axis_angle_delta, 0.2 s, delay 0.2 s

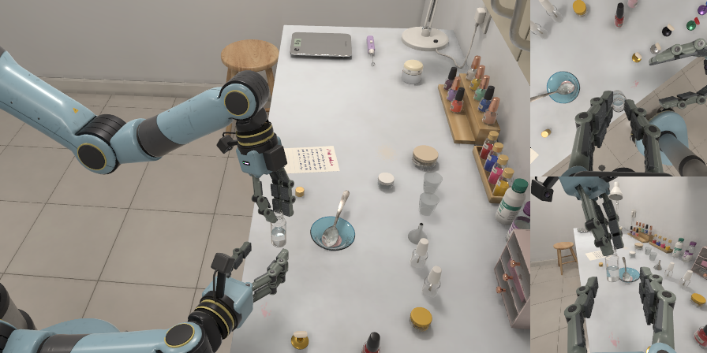R 651 6 186, 38 91 -15, 92 -38 8, 60. L 665 86 207, 25 -26 -93, -63 -77 4, 17. Camera 716 -516 856, -9 73 -68, 99 10 -2

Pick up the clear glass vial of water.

right position: 0.1 0.3 -0.2; rotation: -0.88 0.17 -0.45 0.1
left position: 0.7 -2.9 1.1; rotation: -0.22 -0.29 -0.93 5.7; gripper: 0.0
